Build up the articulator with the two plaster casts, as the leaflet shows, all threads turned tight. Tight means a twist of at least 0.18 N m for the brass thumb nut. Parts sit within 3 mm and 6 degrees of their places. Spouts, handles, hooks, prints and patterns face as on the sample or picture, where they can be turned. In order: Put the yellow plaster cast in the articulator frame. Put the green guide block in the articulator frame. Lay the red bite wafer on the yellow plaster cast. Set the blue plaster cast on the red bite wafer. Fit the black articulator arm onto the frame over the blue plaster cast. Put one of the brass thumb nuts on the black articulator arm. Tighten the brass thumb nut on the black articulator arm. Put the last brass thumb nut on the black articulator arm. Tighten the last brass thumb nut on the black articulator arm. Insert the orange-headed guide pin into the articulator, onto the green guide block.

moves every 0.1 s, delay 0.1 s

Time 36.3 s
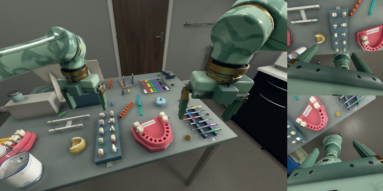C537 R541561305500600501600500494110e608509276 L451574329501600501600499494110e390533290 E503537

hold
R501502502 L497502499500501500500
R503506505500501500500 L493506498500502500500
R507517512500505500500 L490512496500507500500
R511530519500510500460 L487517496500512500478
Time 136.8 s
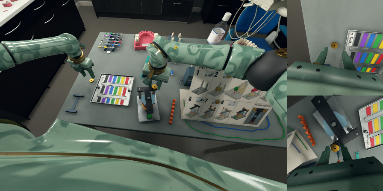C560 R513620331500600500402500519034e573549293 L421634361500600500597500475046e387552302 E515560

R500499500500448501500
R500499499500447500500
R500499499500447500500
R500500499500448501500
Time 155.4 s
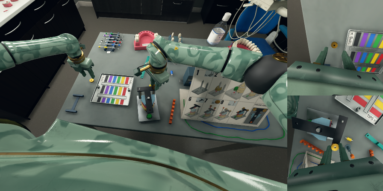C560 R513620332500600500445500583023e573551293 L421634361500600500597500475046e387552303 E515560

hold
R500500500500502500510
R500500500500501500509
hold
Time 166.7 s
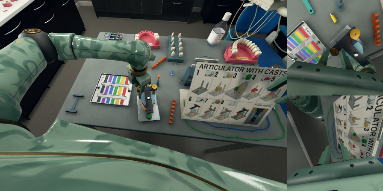C560 R596573293500600500499500600032e636528232 L497620329500600501566500425034e425555323 E515560

L500500500500451500500
L500500500500469500500
L500499499500489500500
hold
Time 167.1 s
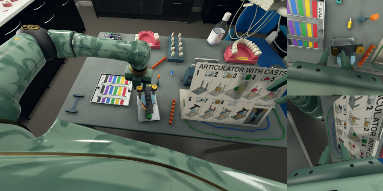C560 R596574293500600500499500600032e636528232 L497620329500600500598500481034e425553324 E515560

hold
L500500500500500500490
hold
hold
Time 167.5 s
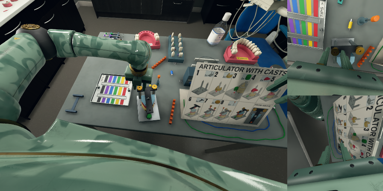C560 R596574293500600500499500600032e636528232 L497620329500600500599500483024e425553324 E515560

hold
L500500500500504500496
L500500500500522500500
L500500499500542500496
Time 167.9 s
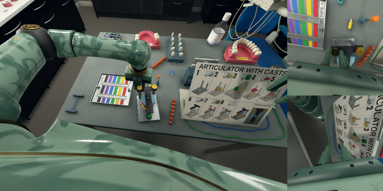C560 R596574293500600500499500600032e636528232 L497620329500600500598500481024e425553324 E515560

L500500499499551500500
L500500499499552500500
L500500499499553500500e499510497
L500500499499554500500
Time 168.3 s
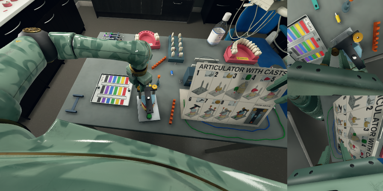C560 R596574293500600500499500600032e636528232 L497620329500600500564500423023e425555323 E515560

L500500499499553500500
L501500499499553500500
L501500498499552500500
L501500498499553500500
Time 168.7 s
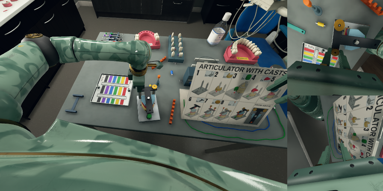C560 R596573293500600500499500600032e636528232 L496620330500600501491501400023e425559322 E515560

L501500498499553500500
L500500498498553500500
L500500498498553500500
L500500498499553500500e500510496
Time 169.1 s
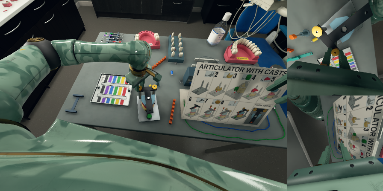C560 R596573293500600500500500600032e636528232 L497620330500600501423501436023e424561321 E515560

L500500497499553500500
L500500497499553500500
L500500497499553500500
L500500497499553501500
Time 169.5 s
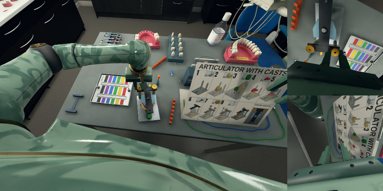C560 R596574293500600500499500600032e636528231 L497620330501600501400501509023e424565319 E515560

L500500497499554501500
L500500498499553501500e502509496
L500500498499552500500
L499500498499554500500
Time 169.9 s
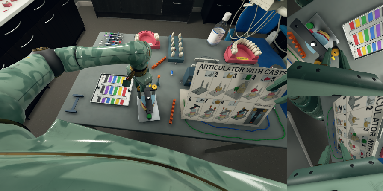C560 R596574293500600500499500600032e636528231 L497620330500600501436500577023e425567318 E515560

L499500498499553500500
L499500498499550501500
L499500498499531501500
L499500499499508500510
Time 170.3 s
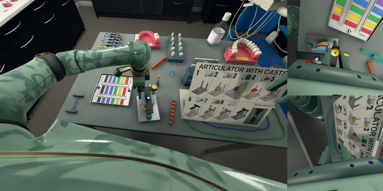C560 R596574293500600500499500600032e636528232 L497620330501600501507499600023e425570317 E515560

L499500499499480500500
L499500499499458500500
L500500500500449500500e500495503
L500500500500447500500
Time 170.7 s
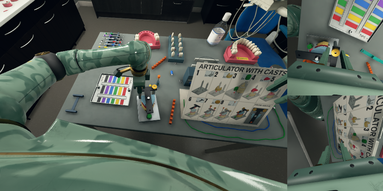C560 R596574293500600500499500600032e636528232 L497620329501600500487500599033e425569317 E515560

L500499500500446501500
L499499500501446501500
L500499499501447500500
L500499500501448500500e499496501
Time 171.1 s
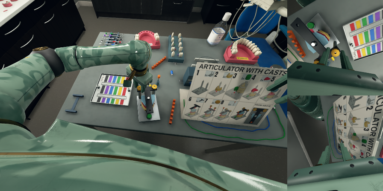C560 R596573293500600500499500600032e636528232 L497620329500600500420500560033e425566319 E515560

L500499500500447500500
L500500500500447500500
L500500500501447500500
L499500499501448500500
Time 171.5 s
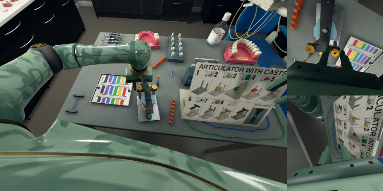C560 R596574293500600500500500600032e636528232 L497620330500600500401500486033e424564320 E515560

L500499499500447500500
L500499499500447500500
L500499500500448500500
L500499500500447500500
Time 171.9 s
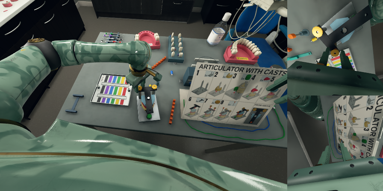C560 R596574293500600500499500600032e636528232 L497621329500600500440500420033e424561321 E515560

L500499500500447500500
L500499500501447500500e500496502
L499500499501447500500
L499500499500447500500
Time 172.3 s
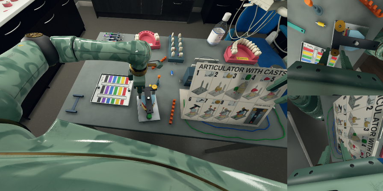C560 R596574293500600500499500600032e636528232 L497620330500600500514500401033e425558322 E515560

L500499500500447500500
L500499500500447500500
L500499500500447500500
L500499500500451500500
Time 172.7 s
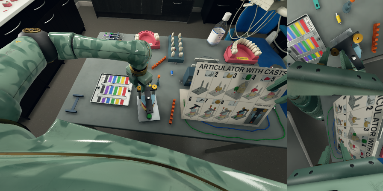C560 R596573293500600500500500600032e636528232 L497620329500600500580500440033e425555323 E515560

L500500499500469500500
hold
L500500499500498500500
hold
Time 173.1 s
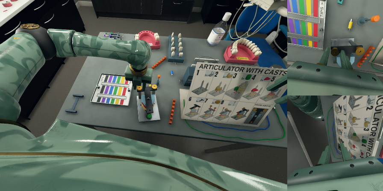C560 R596573293500600500499500600032e636528232 L497620329500600500598500483033e425553324 E515560

hold
L499499500500501500491
hold
hold
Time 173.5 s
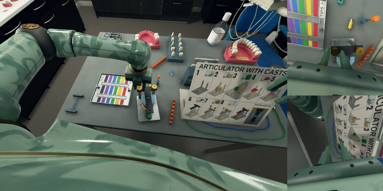C560 R596573293500600500499500600032e636528232 L497620329500600500599500483024e425553324 E515560

hold
L500500500500503500496
L500500500500522500500
L500500500500542500496
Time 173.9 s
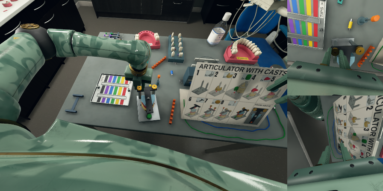C560 R596573293500600500499500600032e636528232 L496620329500600500598500481024e425553324 E515560

L500500500500551500500e499510497
L500500500500552500500
L501500499499552500500
L501500499499553500500
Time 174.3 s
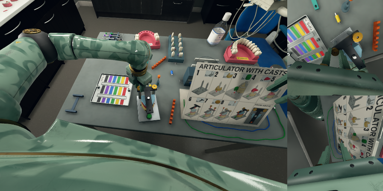C560 R596573293500600500499500600032e636528232 L496620329500600500564500423023e425556323 E515560

L501500499499553500500
L501500499499552500500
L501500499499553500500
L501500499499553500500
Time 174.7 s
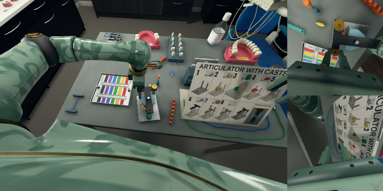C560 R596573293500600500500500600032e636528232 L496620330500600501491501400023e425558322 E515560

L501500499499553500500
L501500498499553500500e500510496
L501500498499553500500
L501500498498553500500
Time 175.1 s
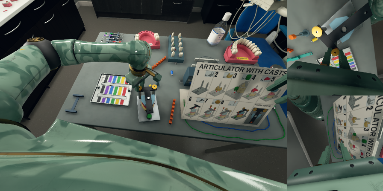C560 R596573293500600500499500600032e636528232 L496620330500600501423501436023e424561321 E515560

L501500498498553500500
L500500498499553500500
L500500498499553500500
L500500498499554500500
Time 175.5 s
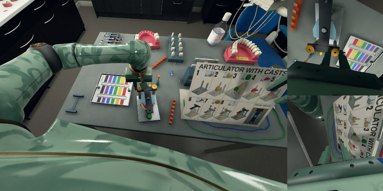C560 R596574293500600500500500600032e636528232 L496620330500600500400500509023e424564320 E515560

L500500498499554500500
L500500498499553500500e501510496
L500500498499553500500
L500500498499553500500
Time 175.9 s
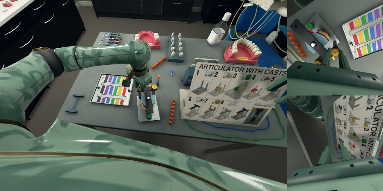C560 R596574293500600500500500600032e636528232 L497620330500600501436500577023e424567318 E515560

R500499499 L500500498499553500500
L500500498499549500500
L500500499499531501500
L500500499499508501510
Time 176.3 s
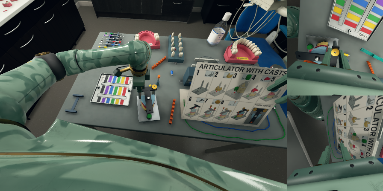C560 R597573293500600500499500600032e636528231 L497620330501600501508499600023e425570317 E515560

L500500499499480500500
L499500499500459500500e499497501
L499500500500451500500
L500500500501449500500
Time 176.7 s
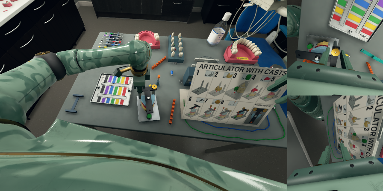C560 R597573293500600500499500600032e636528232 L497620329500600500487500599033e425570317 E515560

L500499500501448500500
L500499500500448500500
L499499499500449500500
L499499500501449500500
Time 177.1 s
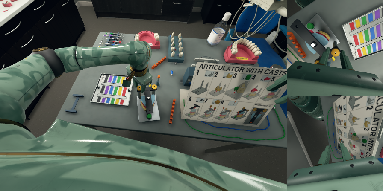C560 R597573293500600500500500600032e636528232 L497620329500600500422500563033e424567319 E515560

L500500500500450500500
L500499500500449500500e501496502
L500500499500449500500
L500499499501449500500
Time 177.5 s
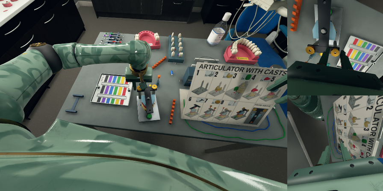C560 R597573293500600500500500600032e636528232 L497620329500600500400500492033e424564320 E515560

L500499500501449500500
L500500500500448500500
L500500500500449500500
L499499499500449500500
